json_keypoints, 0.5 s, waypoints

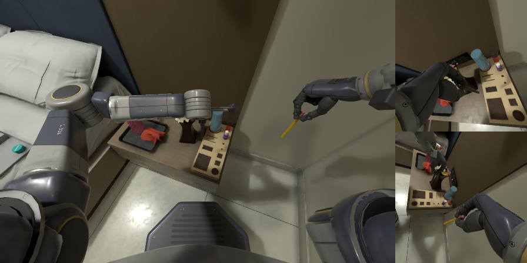R 388 -305 435, 0 0 -100, 82 57 0, 0, tips 15 37 124, 24 52 125, 7 51 125, -10 41 61, -22 40 56. L 482 -21 287, 0 0 -100, -100 3 0, 2, tips 16 -37 124, 24 -54 125, 6 -54 125, -10 -41 61, -21 -40 55. Base. Head 0 54. Camera 105 -1 751, 58 0 -81, 0 -100 0
{"right": {"points": [387.9, -305.3, 554.7, 379.8, -310.9, 434.7, 396.3, -299.5, 434.7], "thumb": [14.7, 37.3, 124.4], "index": [24.0, 51.9, 125.4], "middle": [6.8, 51.1, 124.9], "ring": [-9.7, 41.0, 61.4], "little": [-21.7, 40.5, 55.5]}, "left": {"points": [482.1, -20.6, 407.1, 471.2, -20.2, 287.1, 493.2, -21.0, 287.1], "thumb": [15.5, -36.7, 123.9], "index": [24.0, -53.6, 125.4], "middle": [6.0, -53.7, 125.2], "ring": [-9.7, -40.9, 60.5], "little": [-21.3, -40.3, 55.0]}, "base": [0.0, 0.0, 0.000], "head": [-0.001, 0.950]}

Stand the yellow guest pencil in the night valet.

{"right": {"points": [387.7, -305.2, 554.4, 379.6, -310.9, 434.4, 396.0, -299.5, 434.4], "thumb": [15.0, 41.4, 123.3], "index": [23.2, 49.2, 124.4], "middle": [6.6, 49.2, 124.1], "ring": [-9.9, 40.2, 62.0], "little": [-21.4, 40.5, 55.5]}, "left": {"points": [525.8, -149.9, 307.4, 516.4, -150.8, 187.3, 536.4, -150.9, 187.4], "thumb": [16.6, -40.0, 122.9], "index": [23.5, -51.1, 124.5], "middle": [5.9, -52.3, 124.2], "ring": [-9.8, -41.0, 60.6], "little": [-20.9, -40.3, 55.1]}, "base": [0.0, 0.1, 0.000]}
